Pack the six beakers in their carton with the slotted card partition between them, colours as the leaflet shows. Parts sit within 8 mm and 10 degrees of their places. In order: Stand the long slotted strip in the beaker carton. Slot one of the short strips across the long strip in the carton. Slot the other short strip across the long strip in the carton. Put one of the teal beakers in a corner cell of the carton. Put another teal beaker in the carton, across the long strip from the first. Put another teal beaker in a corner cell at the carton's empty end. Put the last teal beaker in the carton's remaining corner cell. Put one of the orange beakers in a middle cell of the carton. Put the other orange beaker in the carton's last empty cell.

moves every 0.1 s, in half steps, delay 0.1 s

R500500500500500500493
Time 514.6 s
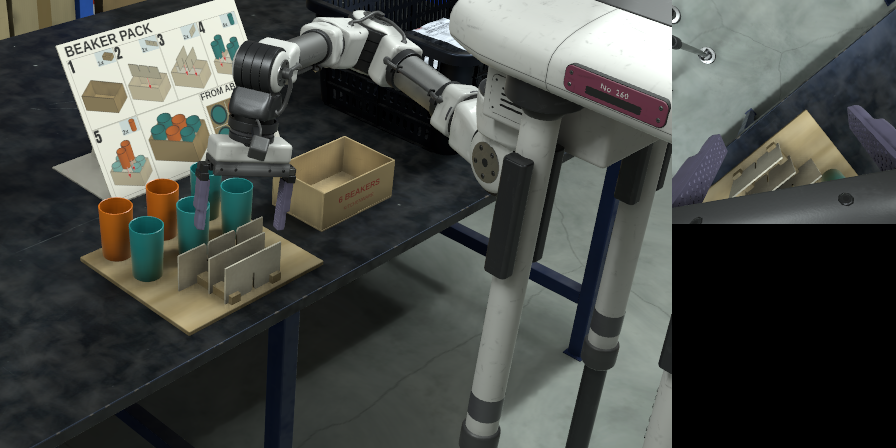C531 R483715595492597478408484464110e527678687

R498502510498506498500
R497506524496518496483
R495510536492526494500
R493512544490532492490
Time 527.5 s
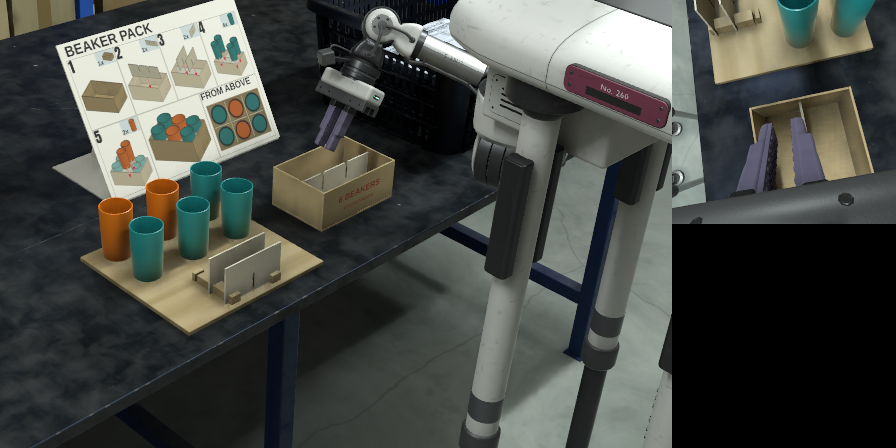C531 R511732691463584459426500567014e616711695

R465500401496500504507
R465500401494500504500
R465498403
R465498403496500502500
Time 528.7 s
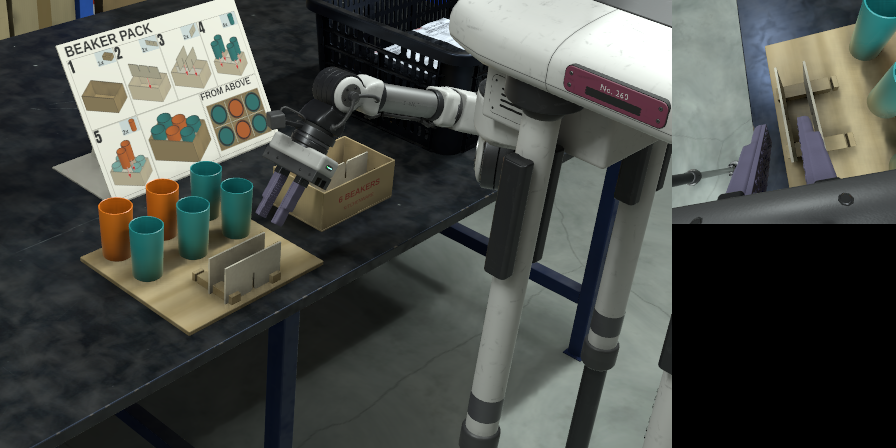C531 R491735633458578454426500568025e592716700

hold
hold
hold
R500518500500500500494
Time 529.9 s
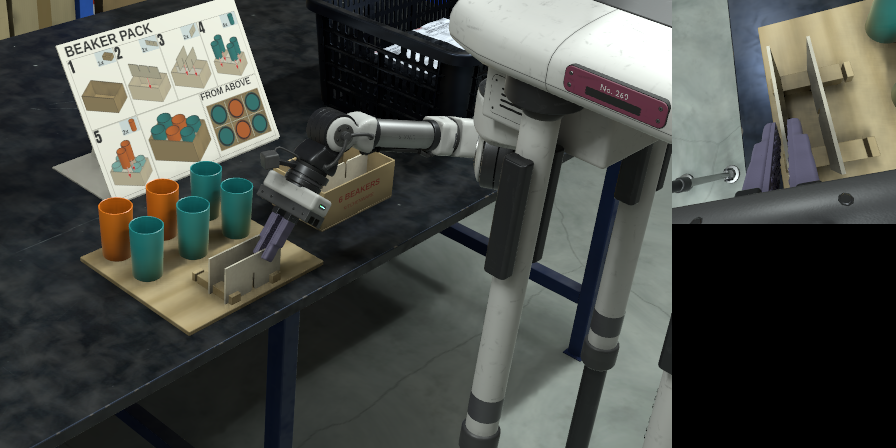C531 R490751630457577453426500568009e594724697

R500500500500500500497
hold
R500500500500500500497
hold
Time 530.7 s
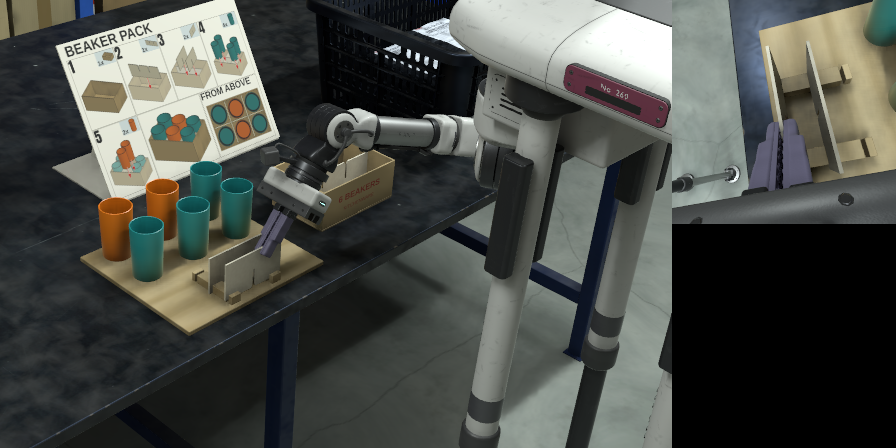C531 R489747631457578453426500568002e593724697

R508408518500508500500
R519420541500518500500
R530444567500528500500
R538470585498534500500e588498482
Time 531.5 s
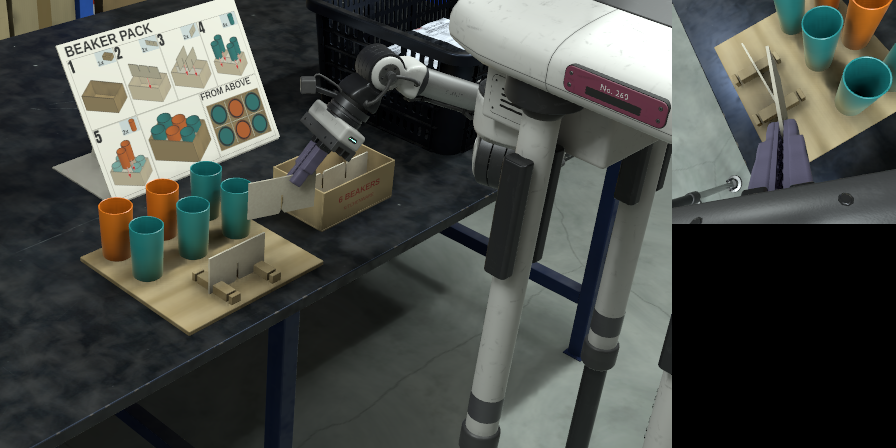C531 R501728656443577472455500589002e613715695

R543502591502538500500
R543500591502538498500
R543500591500538498500
R545500591500536500500
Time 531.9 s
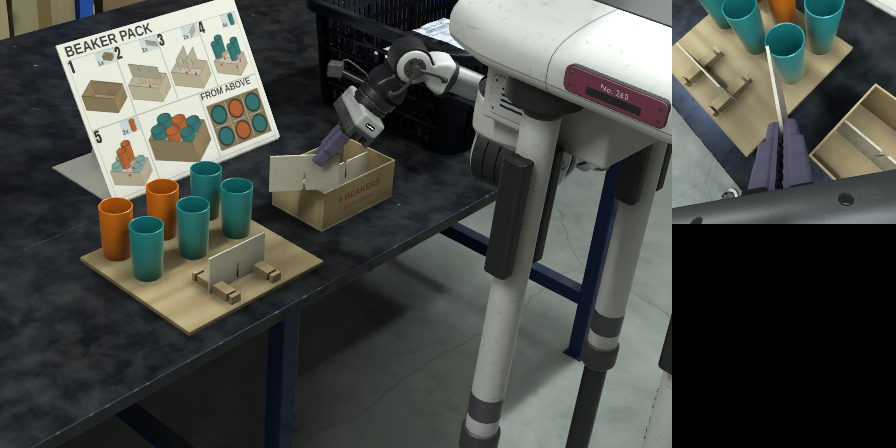C531 R510728675438578489482500598002e629716686

R545500591500536500500
R545500591500538500500
R545500591500538500500
R542500585502536500500
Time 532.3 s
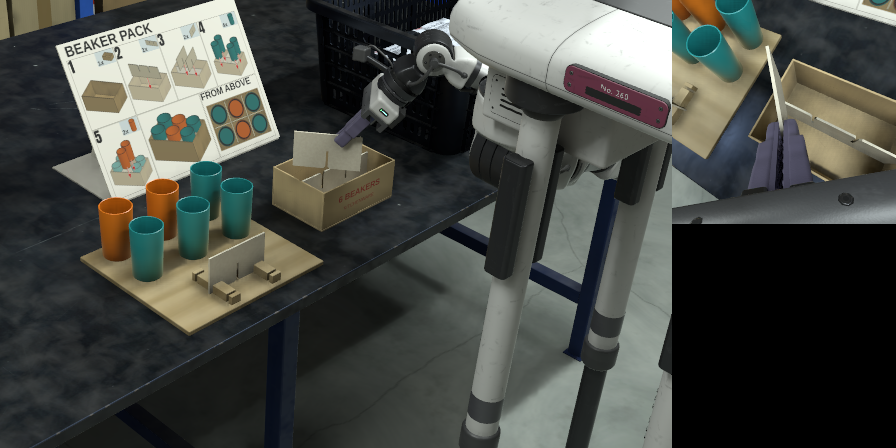C531 R518728692437578503506500600002e638716679

R538500577502532500500
R530500559500524500500e510502488
R519500539500516500500e504504494
R511500520
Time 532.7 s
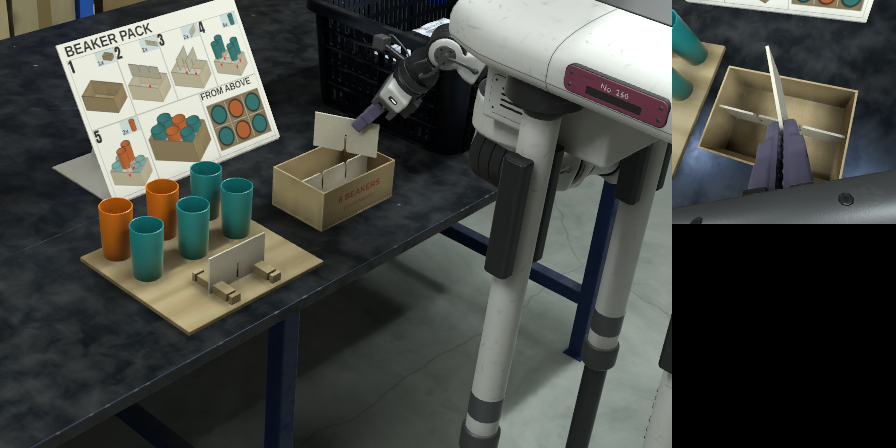C531 R527728709440578518530500596002e643716675

hold
hold
hold
hold
R496516496
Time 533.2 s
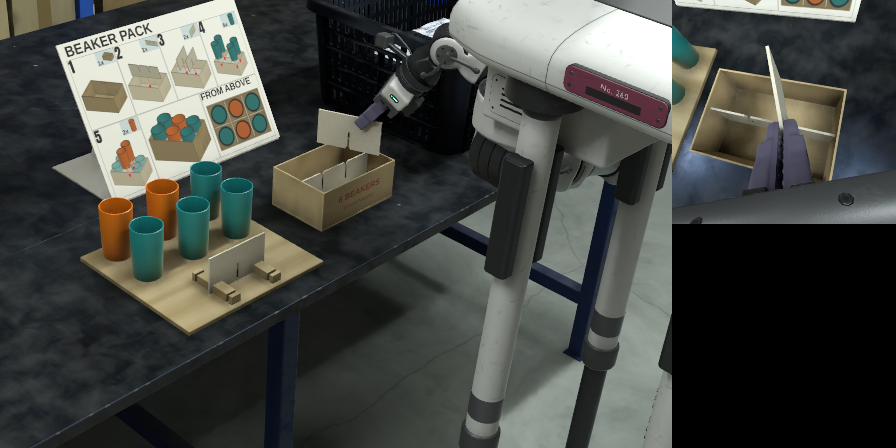C531 R528728711440578520531500595002e643716674

R494530494500502500500
R496530496500506500500
R498520498500512500500
R498512496500522500500
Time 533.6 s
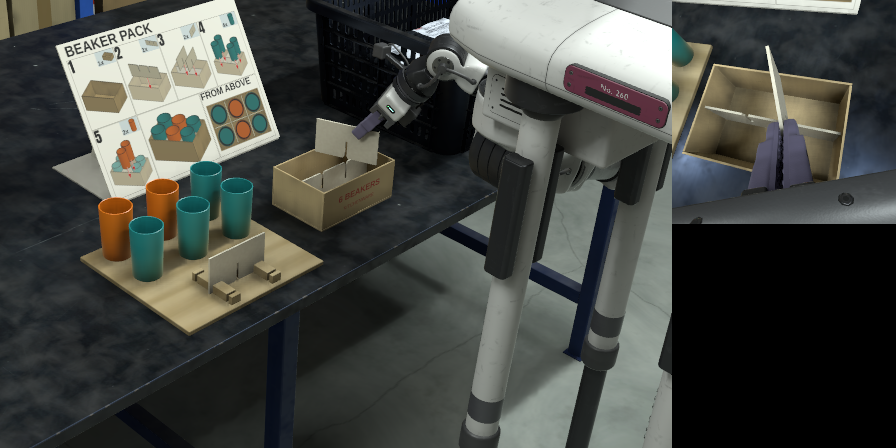C531 R527733710441578522534500594002e643719673

R496506496500530500500
R496504496500534500500
R498506494500534500500
R498510494500532500500
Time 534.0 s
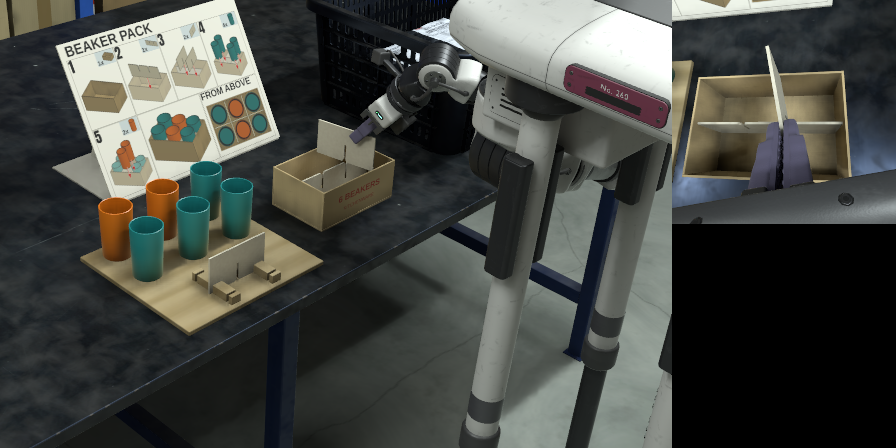C531 R526735709447578534554500584002e641720674

R498512496500526500500
R500520498500516500500
R502526502500508500500
R502528504
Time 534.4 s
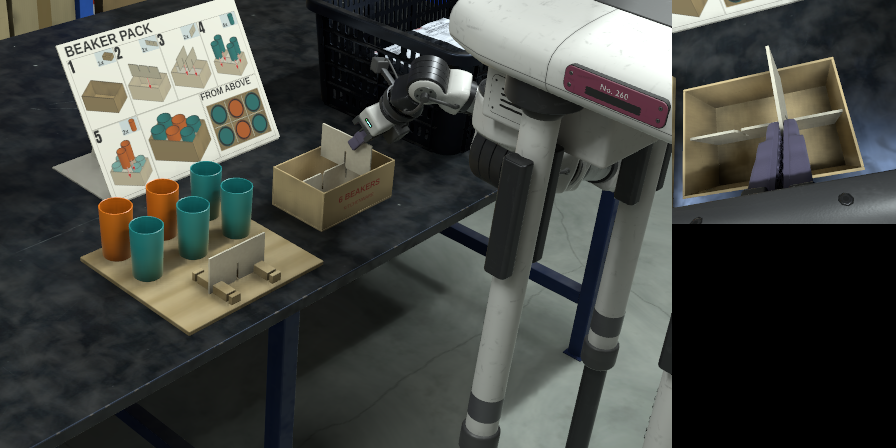C531 R526738709453578542567500574002e639721676

R502528504
R502530502
R502530500
R502532500
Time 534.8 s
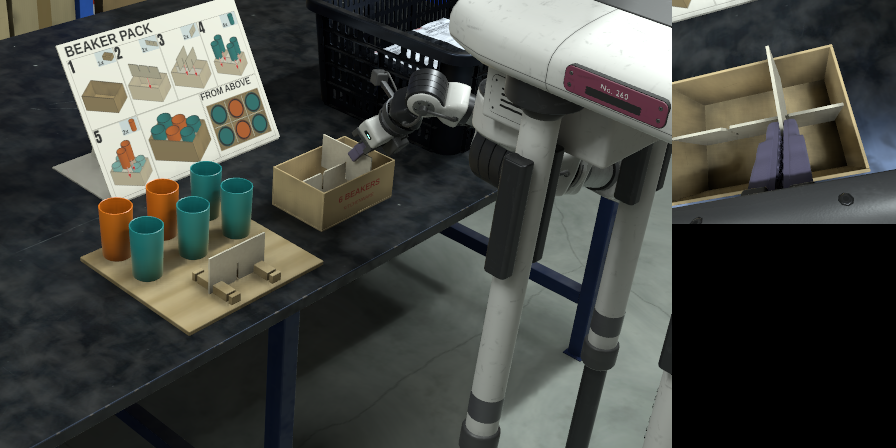C531 R526745709453578542567500574002e639725673

R500534500
R500530500
R500524500
hold
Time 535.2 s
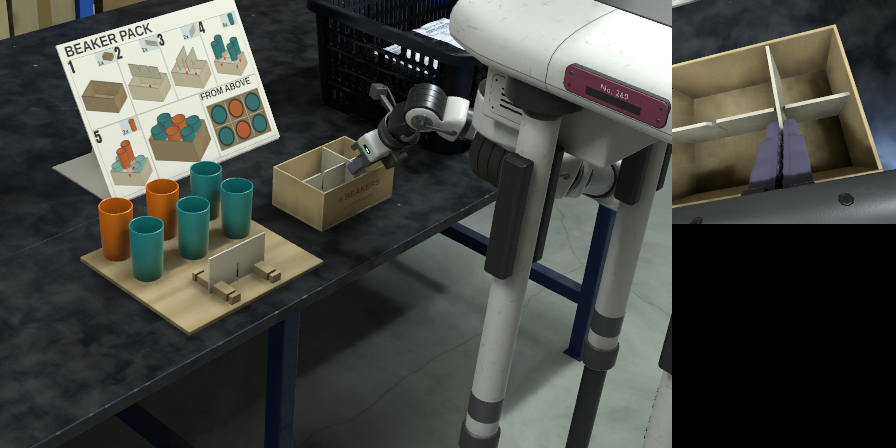C531 R526751709453578543567500574002e640728671

hold
R500500500
hold
R500500500500500500512
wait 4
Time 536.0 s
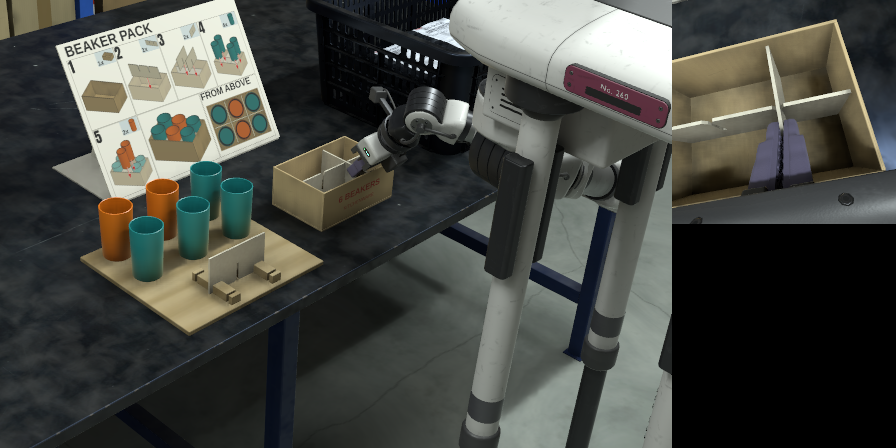C531 R526752709453578542567500574004e640729670

hold
hold
hold
hold
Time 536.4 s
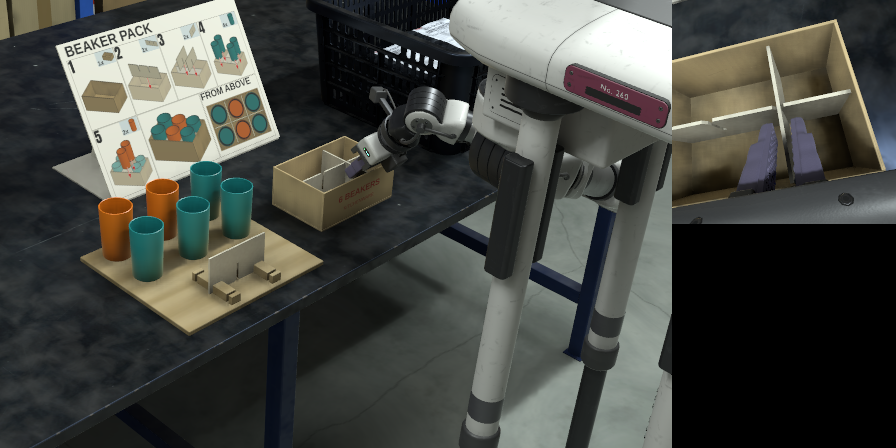C531 R526752709453578542567500574014e640729670

hold
hold
R500476500
R500448498
R494422494500496500500
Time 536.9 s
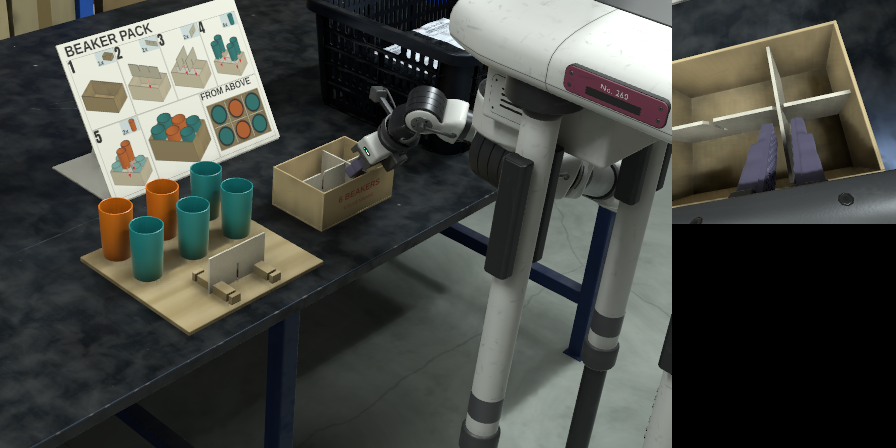C531 R527750709453578542567500574014e640728671

R484410488500488498500
R471426473500478498500
R463456459500468500503
R459482451498462500500
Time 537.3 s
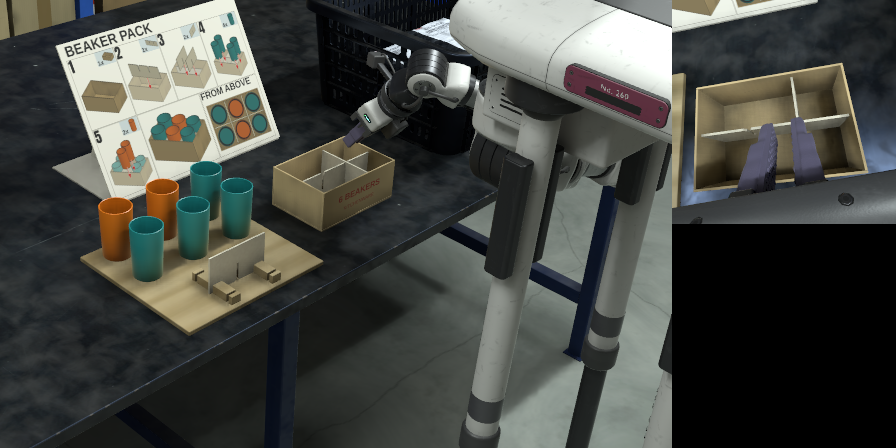C531 R524735707452578540563499578014e637719679

R459494449498462498500
R461500447500462498500
R460500443500462500500
R462500439498462498500
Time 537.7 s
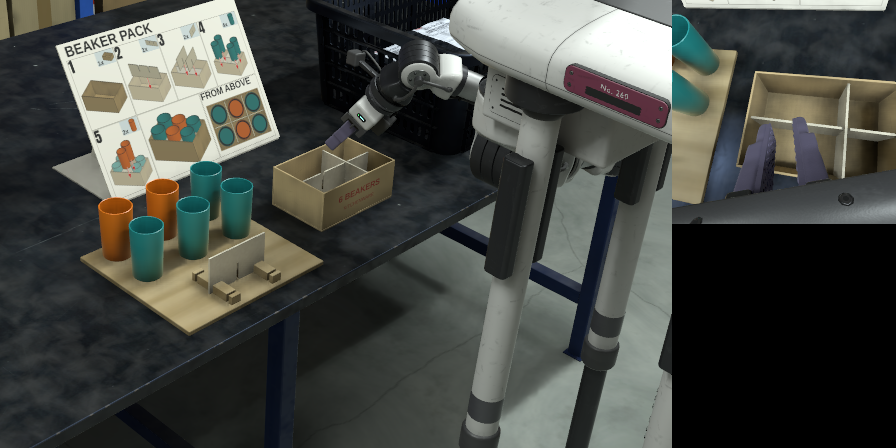C531 R515731695443579523537499593017e633716683

R464500439498462498500
R466500437500462498500
R468502435500462498503
R470500435500462498500
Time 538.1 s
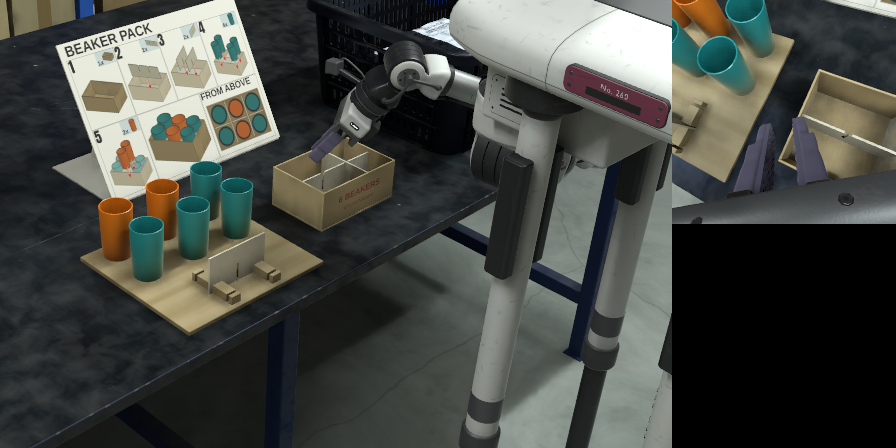C531 R508731684440580508513500599017e627715688

R470500435500462500504
R468500437500462500500
R468500441498464498500e447502523
R466500443500464498500
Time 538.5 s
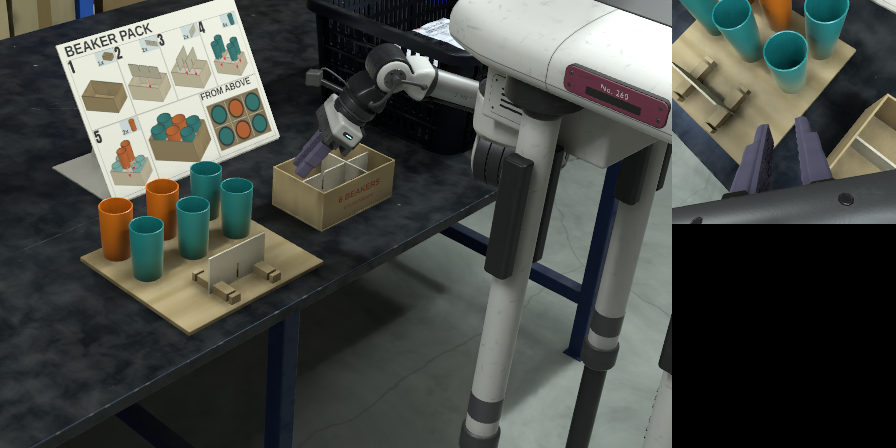C531 R501731668441580489481499598021e618714693

R466500443500462498500
R468500443500462498500
R468500445500462498504
R468500443500462500500
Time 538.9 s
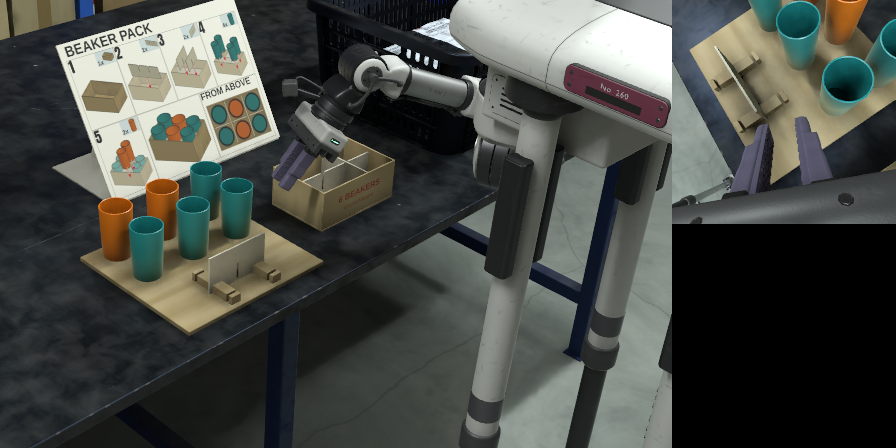C531 R494731656448581474455500589021e605713698

R468500443500464500500
R468510445500466500500
R469520447500470498500
R477528461500482500500
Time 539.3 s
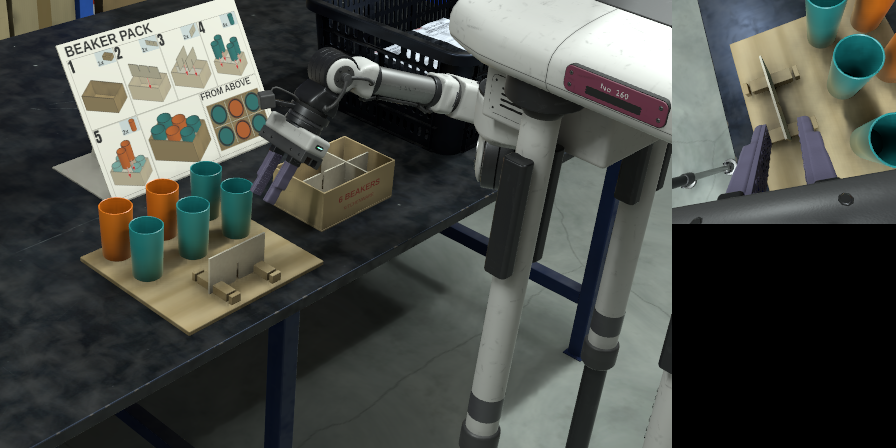C531 R487732644457582461433500574025e591712701

R485530476500492500500
R494518490
hold
hold
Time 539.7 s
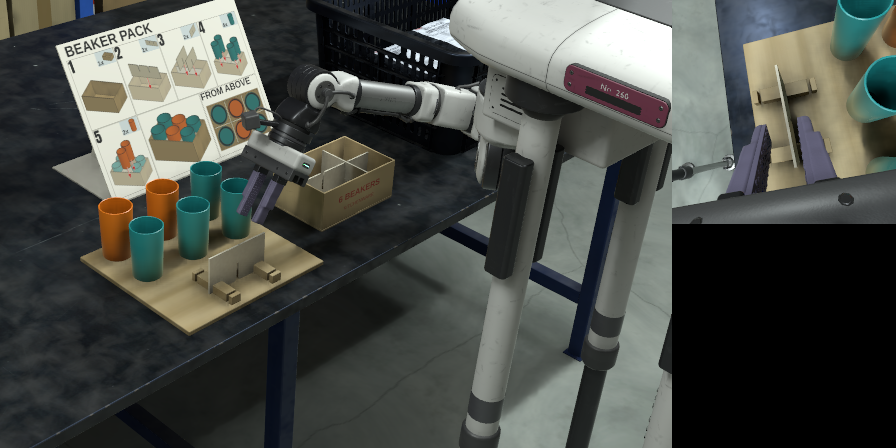C531 R484737638462582457426501568025e584714701

hold
R500518502500500500494
R500536502
R498548500e510532490
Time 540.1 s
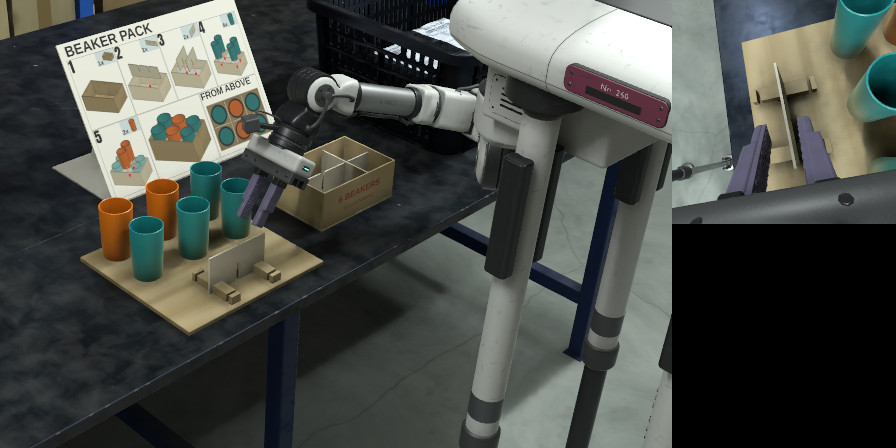C531 R483740638462582457426501568025e584715701

R498550496
R496544494502500500500
R496532494502500500494
R496516496
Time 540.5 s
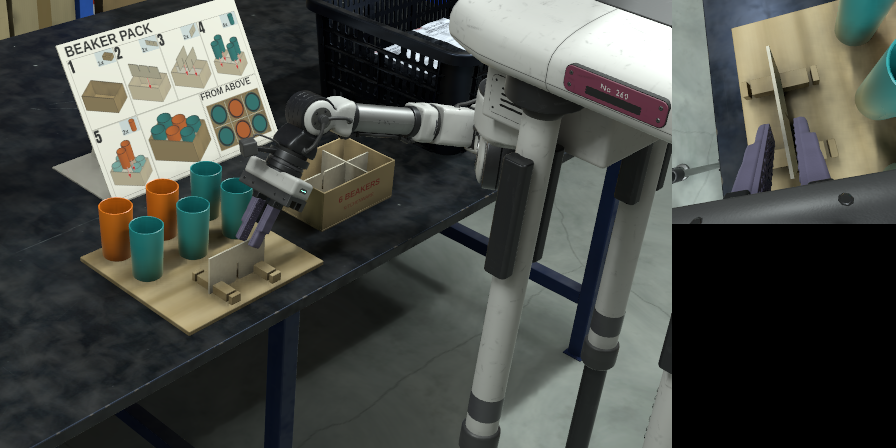C531 R483750637462582458426500568014e586721699

R498504500500500500496
R500500500
R500500500500500500497
hold
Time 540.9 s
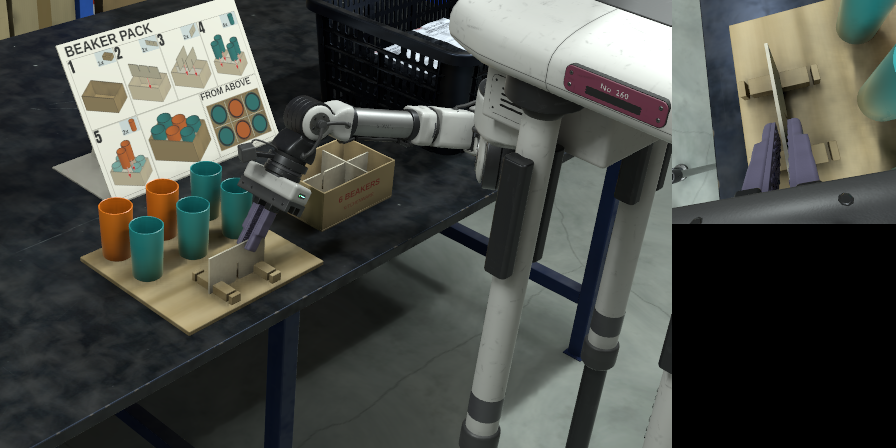C531 R483751637462582458426500568003e585721699

R500500500500500500497
hold
hold
R500476500500500500504
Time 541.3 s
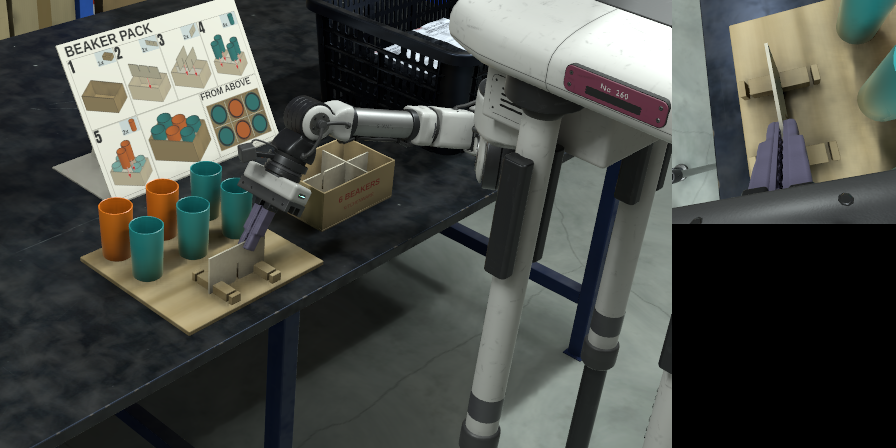C531 R482751637462582458426500568002e585721699

R500450500
R502424502500502500500
R504408508500506500500
R513408524500514500500
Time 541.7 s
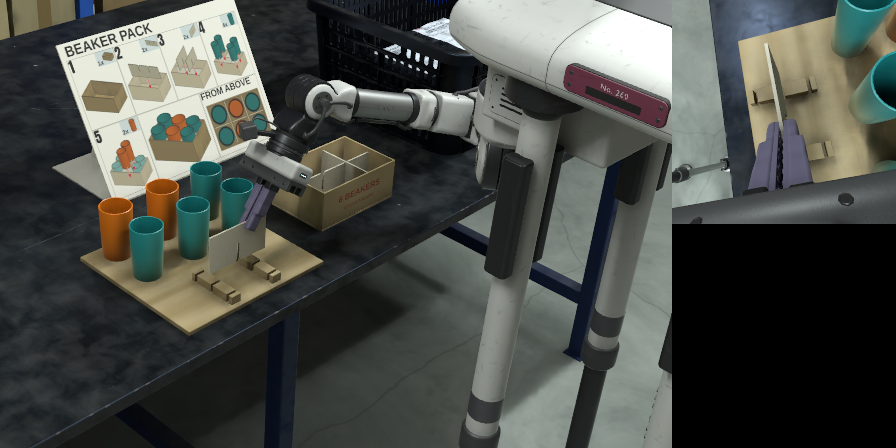C531 R483739637461582458427500569002e583716701

R521422541500524500500
R527450553498532500500e554482500
R530474559498536500500e564496494
R530492561500536500500e570500492
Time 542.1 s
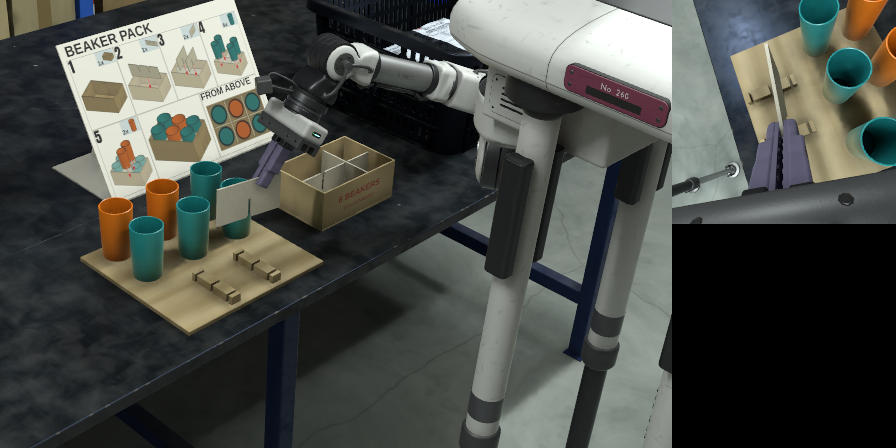C531 R487725645455582465439500579002e589708703

R532498561502536500500e566500488
R532500561500536500500
R532500561500536500500
R532502561500536500500
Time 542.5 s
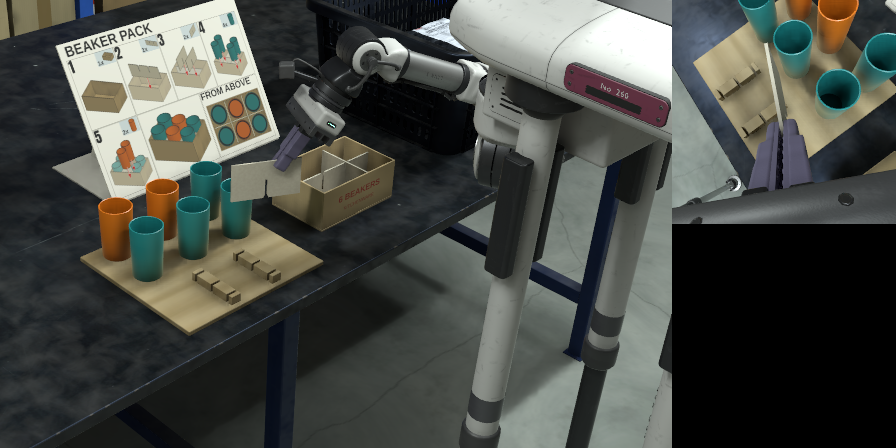C531 R494724660446582480465500594002e603708700

R534500561500536500500
R534500559500536500500
R534500561502536500500
R534500561502538498500
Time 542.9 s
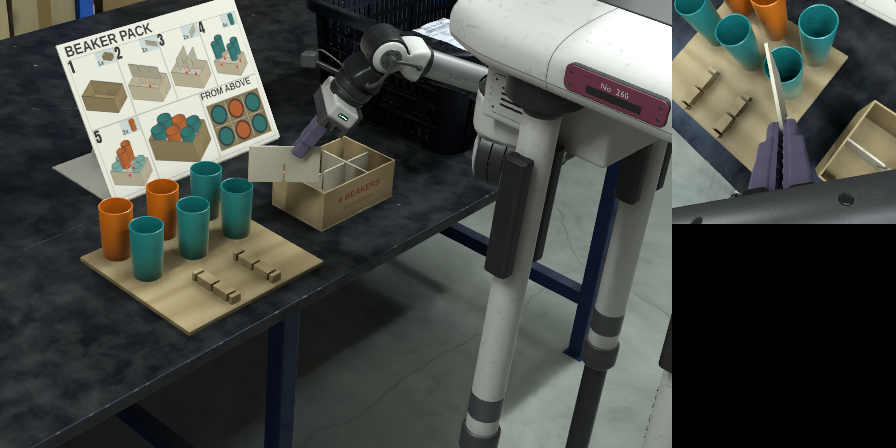C531 R500724671443582493488501599002e615708696

R534500561500538498500
R536500561500536500500
R536502563500534500500
R538510565500530500500
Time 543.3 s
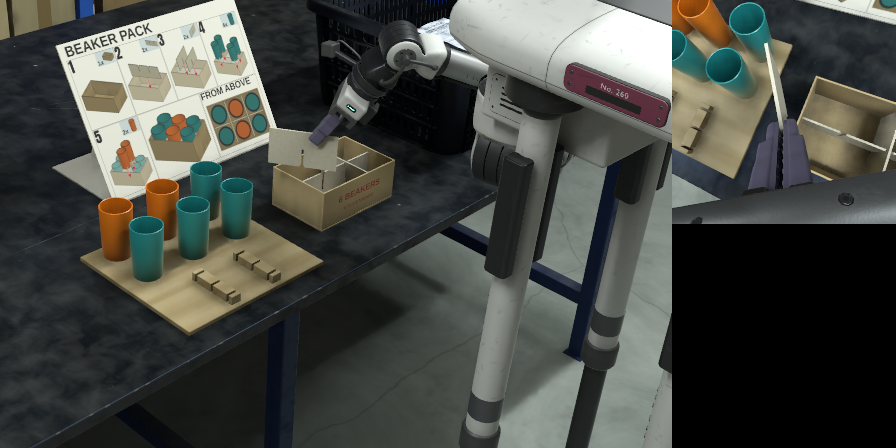C531 R509724686444582510518500598002e624707692

R540518565500522500500
R533518553500512500500
R521516537
R510510518
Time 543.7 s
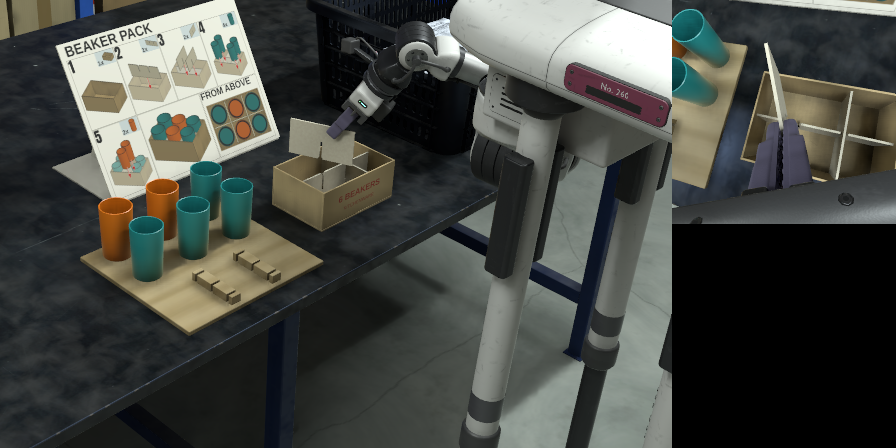C531 R516727698446582518532501595002e632710686

hold
hold
hold
R502516502
R506530504
